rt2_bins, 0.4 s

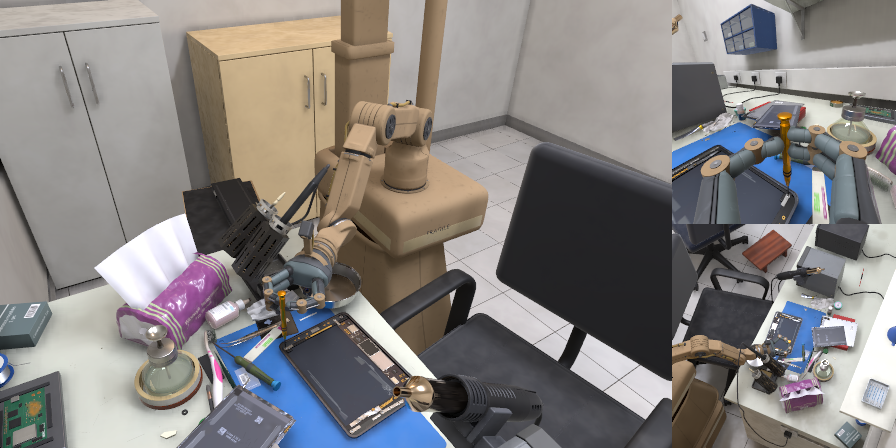R 404 -476 843, 65 -76 1, -76 -65 0, 2, tips 0 -7 107, 10 10 110, -10 9 111. Camera 892 -659 1337, -73 40 -55, 49 87 0

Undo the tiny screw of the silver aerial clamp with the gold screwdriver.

0 128 128 131 128 128 127 255 128 128 128 128 128 128 128 128 128
